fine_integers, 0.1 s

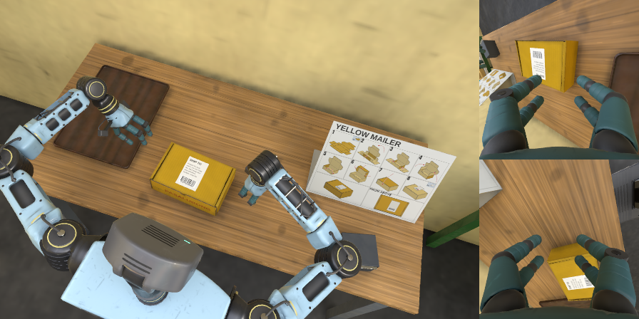R 470 -119 992, 14 0 -99, -92 36 -13, 50, tips 19 -33 131, 19 33 131, -19 33 131, -19 -33 131. L 488 297 1003, -1 -58 -82, 1 82 -58, 50, tips 19 33 131, 19 -33 131, -19 -33 131, -19 33 131. Base. Camera -40 -135 2085, 47 8 -88, 36 -93 10
47029,-11929,99228,-17106,24981,-1205,5010,1902,-3308,13100,1857,3322,13135,-1857,3310,13084,-1857,-3303,13085,48843,29721,100293,-239,-29866,9456,5021,1856,3338,13077,1857,-3303,13111,-1857,-3268,13108,-1857,3318,13113,0,0,0

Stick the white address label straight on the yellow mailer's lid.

done
